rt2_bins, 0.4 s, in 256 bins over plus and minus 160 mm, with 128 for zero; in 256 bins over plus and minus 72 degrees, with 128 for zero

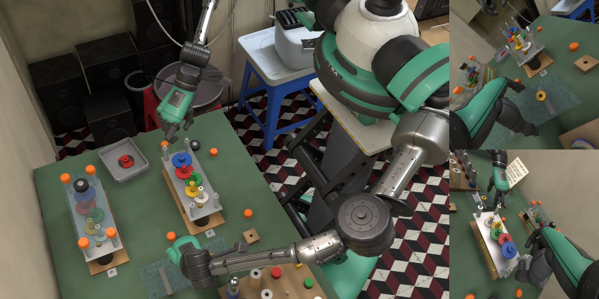R 449 -149 174, 1 0 -100, 84 55 1, 18, tips 17 24 107, 17 70 108, 6 44 74, -10 40 66, -21 40 59. L 538 150 46, -1 0 -100, -1 100 0, 88, tips 15 5 125, 24 -99 126, 6 -98 126, -10 -43 56, -22 -42 51. Base. Camera 664 627 1085, -26 -58 -77, -91 41 0

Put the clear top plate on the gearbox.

0 101 76 137 128 128 148 208 128 128 128 128 128 128 128 128 128 128 128 128 128 128 128 127 124 168 128 128 129 61 128 128 128 128 128 128 128 128 128 128 128 128 128 128 128 128 128 128
